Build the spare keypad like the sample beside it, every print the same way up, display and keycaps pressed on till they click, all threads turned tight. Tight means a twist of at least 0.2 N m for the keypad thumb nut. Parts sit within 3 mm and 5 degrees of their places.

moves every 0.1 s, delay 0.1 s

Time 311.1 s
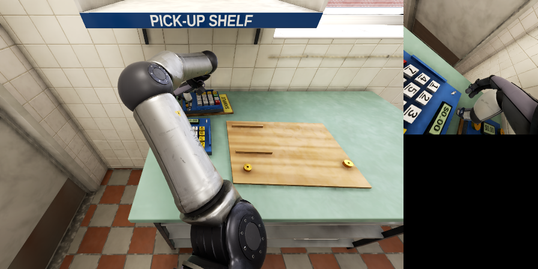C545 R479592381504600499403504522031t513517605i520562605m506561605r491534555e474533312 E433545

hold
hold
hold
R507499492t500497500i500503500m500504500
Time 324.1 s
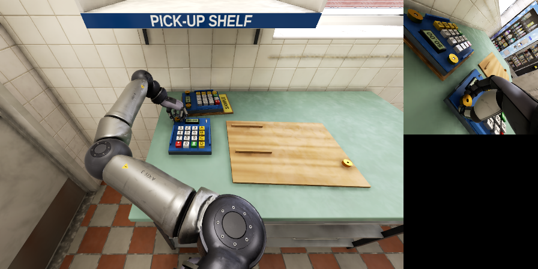C545 R472604379500600500599500511022t513521604i520556605m505555605r491536547e447569300 E433545

R500499499500470500500t500496500i500504500m500504500
R500499499500463500500t500496500i500505500m500506500r500499504e489494473
R500499499500457500500i500504500r500498505
R500499499501451500500r500498506
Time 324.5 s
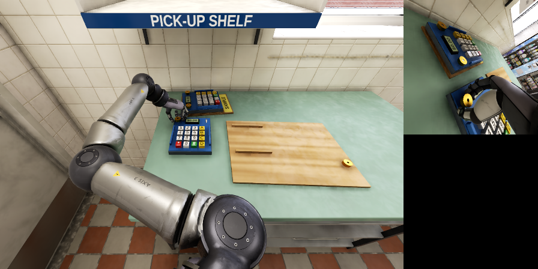C545 R472604379500600500592500540030t513518604i520560605m505560605r491535549e445568295 E433545

R500499499501447500500r500499505e496473474
R501498498501444499500
R501498498501442499500e509453488
R502498498501442499500
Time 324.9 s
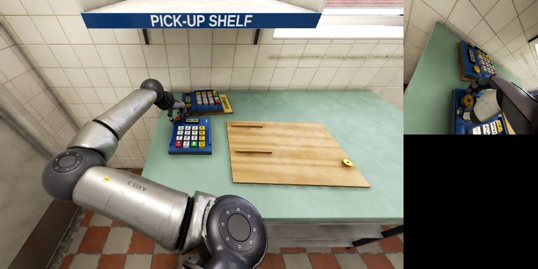C545 R472604379499600499549501587032t513517604i520562605m505562605r491534555e444557286 E433545

R502498499501441499500e527441508
R502499499501441499500
R501499499501441499500e537453524
R500499499501441499500
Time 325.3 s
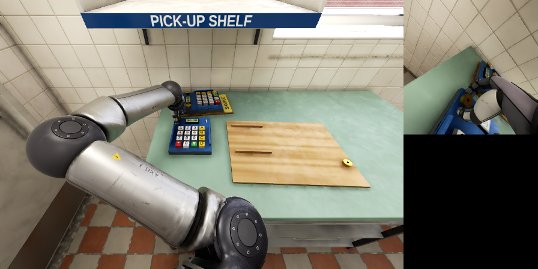C545 R472604379499600499497501600032t513517604i520562605m505562605r491534555e450543288 E433545

R499498499502440500500
R500498499502440500500e539480537
R500499499501440500500
R500499499501440500500
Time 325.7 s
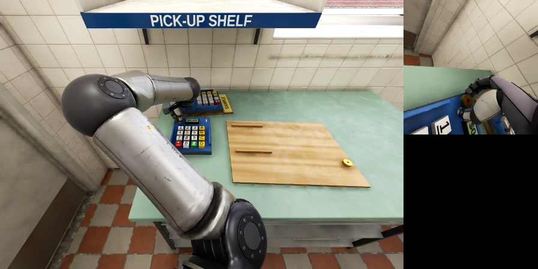C545 R472604379500600499439500579032t513517604i520562605m505562605r491534555e462532297 E433545

R500499499501441500500e535501539
R501499499501442501500
R501499499500443500500e528513536
R501499499500446500500
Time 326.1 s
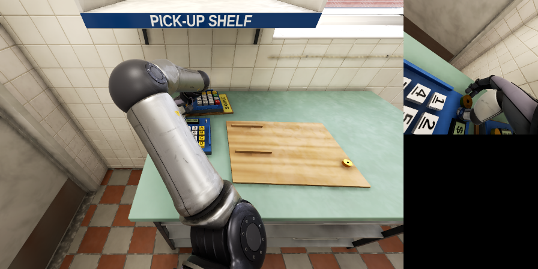C545 R472604379500600500402500521033t513517604i520562605m505562605r491534555e475532312 E433545

R501499499500451500500
R501499499500458500500e516518524
R501499499500464500500
R501499499500471500500
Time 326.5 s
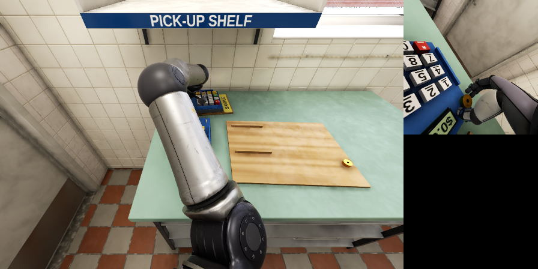C545 R472604379500600500404500472033t513517604i520562605m505562605r491534555e480537319 E433545

R500499499500477500500
R500499499500485500500
hold
hold
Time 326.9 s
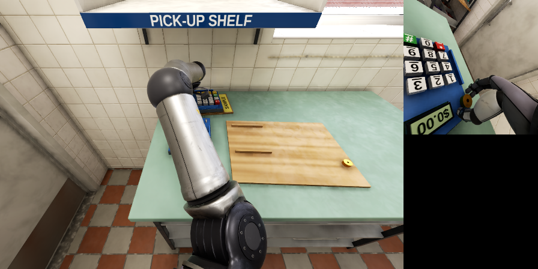C545 R472604379500600500411500454033t513517604i520562605m505562605r491534555e482540322 E433545

hold
hold
R500499499500502500500t500503500i500496500m500497500
R500499499500505500500t500504500i500495500m500496500
R500499499500509500500t500504500i500495500m500496500
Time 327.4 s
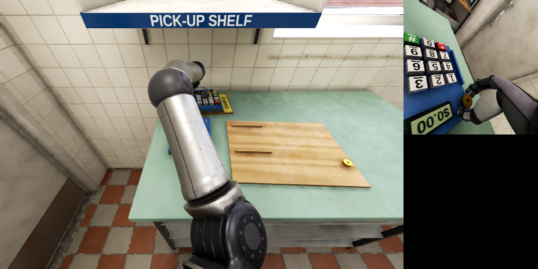C545 R472604379500600500412500453029t513518604i520560605m505561605r491534555e482540322 E433545

R500499499500513500500t500503500i500495500m500496500e495495495
R500499499500518500500t500503500m500496500
R500499499500522500500t500503500m500496500
R500499499500528500500t500499500i500499500m500501500
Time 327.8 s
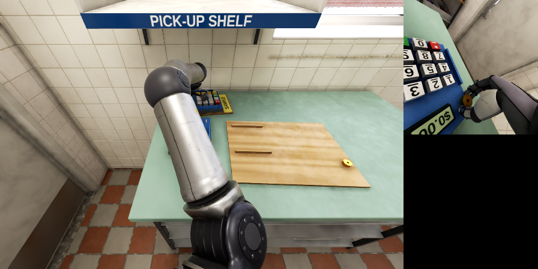C545 R472604379500600500405500469021t513522604i520555605m505556605r491534555e480538320 E433545

R500499499501533500500t500504499i499497499m500499499e489487483
R500499499501539500500t501509498i499495499m500496499r500500498
R500499499501543500500t501510498m500495499e481487476
R500499499500547500500i499495499r500500497
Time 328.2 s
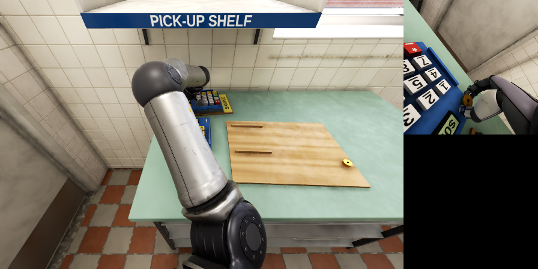C545 R472604379500600500400500501020t512523604i520554605m505555605r491534554e478535316 E433545

R500499500500549500500t501510497i499494498m500495498e475491471
R500499499500551500500t502510498i499493498r500500498
R501499499500552500500r500500498e469499467
R501499499501552500500
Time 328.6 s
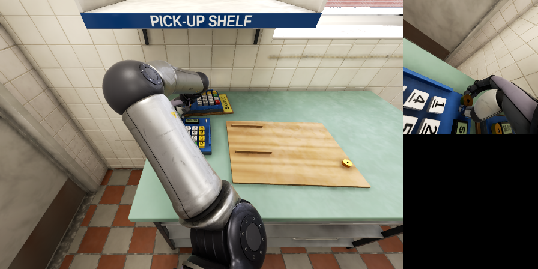C545 R472604379500600500417500557019t512523604i520553605m505555605r491534551e469531305 E433545

R501499499501552500500r500501498
R501499499501552500500e466514466
R501499499500552501500
R500499499500552501500r500501498e466527470
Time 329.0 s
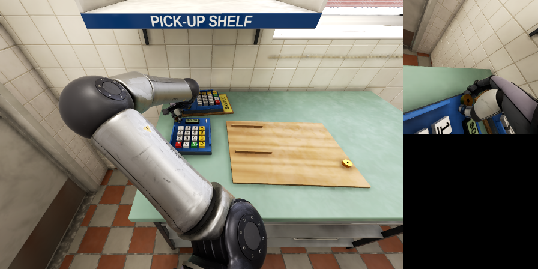C545 R472604379500600500460500592018t512523604i521554605m505555605r491535549e459534294 E433545

R500499499501552500500
R500499499501552500500t501511497i498493498m500494498
R500499499501552500500t502513496i498492497r500501499e469548482
R500499499501552500500t502514496i498491498m499493498
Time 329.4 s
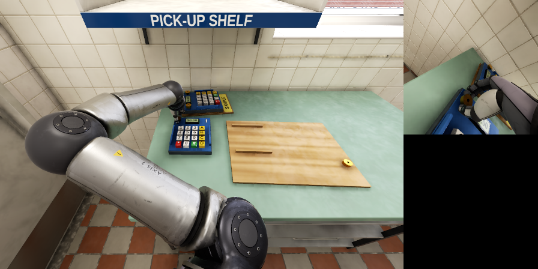C545 R472604379500600499507501600018t512523604i520554605m505555605r491536547e451541288 E433545

R500499499501552500500t502512497i498492498m499494498
R500499498501553500500t501509497i499493498m500495498e486550505
R501499498501553500500t501509498
R501499498501552500500t501508498m500496499
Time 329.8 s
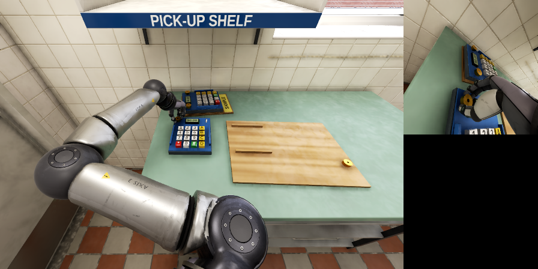C545 R472604379500600499563501578018t512524604i521554605m505555605r491536547e443560286 E433545

R500498498501549500500t501510497i498493498m500494498
R501498498501546500500t502512497i498492498e507520527
R501498498501541500500t502514496i498491497m500493497
R501499498501536500500
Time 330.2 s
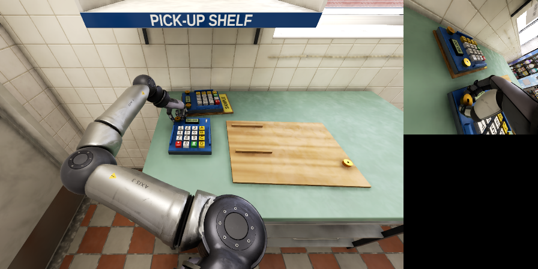C545 R472604379500600500590500543018t513524604i521554606m505555605r491536547e444566292 E433545

R500498498500531500500t501508498i498493498m500495499
R500498498500525500500
R500498498500520500500t501509498
R500499498500513500500t501510498i498492498m500494498
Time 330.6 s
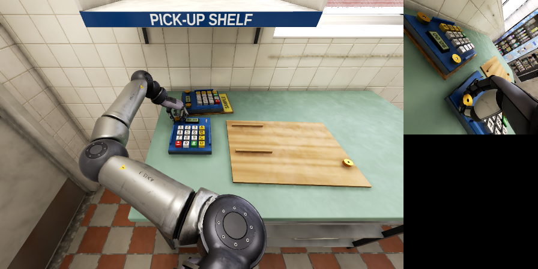C545 R472603379500600500599500511018t513523604i520554606m505555605r491536547e447568299 E433545

Rt501511497
hold
Rt501510497i499493498m500495498
Rt500509498
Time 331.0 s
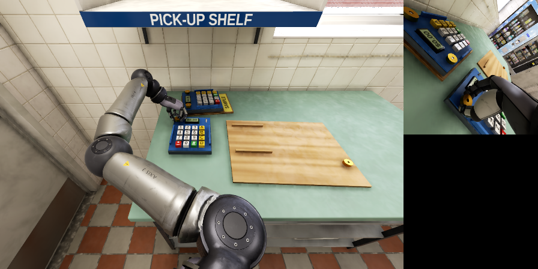C545 R472603379500600500600500502018t513524604i520554606m505555605r491536547e448568302 E433545

Rt500508498m500496498
Rt500506499i499495499m500497499
R500499499500497500500t500502500i499498500m500499500
R500499498501494500500t500499500i500501500m500501500
R500499498502489501500t500498500i500502500m500502500
R500499498502483501500t500497500i500503500m500503500e491502483
R500499499503477501500t500496500i500504500m500504500
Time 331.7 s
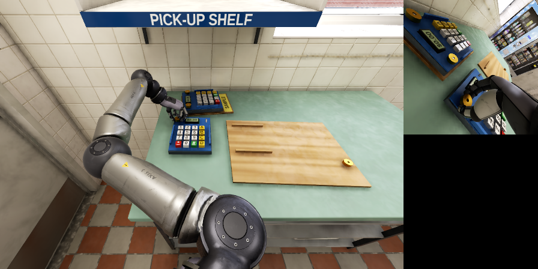C545 R472603379500600501600500507022t513522605i521556606m505556605r491536547e448568300 E433545

R500499499504470501500t500496500i499508499m500505500r500499504
R501499499504463501500i499505499r500498505
R501498498505457502500r500498506e490486469
R501498498505451502500r500499504
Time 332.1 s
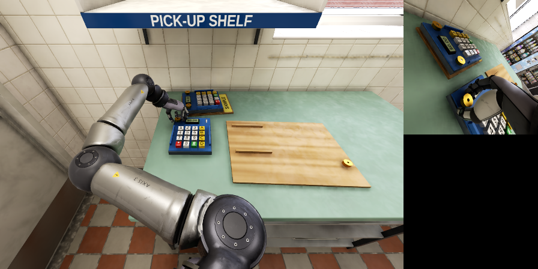C545 R472604379498600504594501535032t513518605i520563605m505561605r491535550e444568293 E433545

R502498498505447503500i500499500r500499503
R502498499504444503500r500500502e508450485
R503498499504442503500
R503498499503442502500e527440510
